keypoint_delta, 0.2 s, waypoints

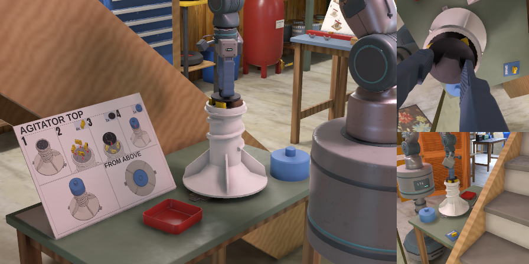R 71 484 1729, -1 100 0, -14 0 99, 47. Base. Camera 778, 0 34 94, 100 0 0

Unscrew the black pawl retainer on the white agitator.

R511500498467500504532500498 B500500500
